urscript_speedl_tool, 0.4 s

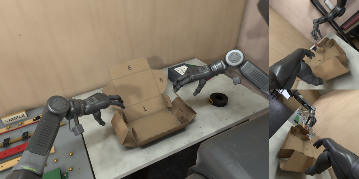R 172 514 680, -45 89 12, -89 -43 -13, 84, tips 16 -3 124, 24 96 125, 6 96 125, -10 40 66, -21 39 60. L -136 509 560, 29 89 35, -77 44 -46, 84, tips 16 2 125, 24 -96 126, 6 -96 125, -10 -40 66, -21 -39 59. Base. Camera 658, -6 58 81, 100 10 0

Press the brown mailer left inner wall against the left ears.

speedl(in_tool([0.056, 0.026, -0.002, 0.29, -0.01, 0.55]), a=5) # right
rq_move(32) # right
set_thumb([0.000, 0.000, 0.000]) # right
set_index([0.000, 0.000, 0.000]) # right
set_middle([0.000, 0.000, 0.000]) # right
set_ring([0.000, 0.000, 0.000]) # right
set_little([0.000, 0.000, 0.000]) # right
speedl(in_tool([-0.019, 0.007, -0.029, -0.13, 0.36, 0.04]), a=5) # left
rq_move(33) # left
set_thumb([0.000, 0.000, 0.000]) # left
set_index([0.000, 0.000, 0.000]) # left
set_middle([0.000, 0.000, 0.000]) # left
set_ring([0.000, 0.000, 0.000]) # left
set_little([0.000, 0.000, 0.000]) # left
set_base([0.000, 0.000, 0.000])
